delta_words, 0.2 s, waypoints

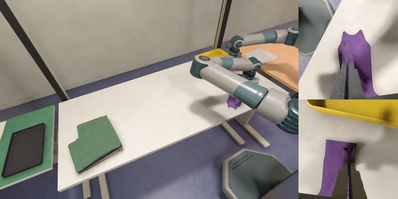R 556 837 1078, 0 100 0, 91 0 41, 4. L 542 838 800, 0 100 0, -87 0 49, 3. Base. Camera 886, -7 71 70, 100 9 0

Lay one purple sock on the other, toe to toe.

R left 17 down 18 away 1 tipaway 0 close 1 L left 17 down 19 away 1 tipaway 0 open 1 B500500500
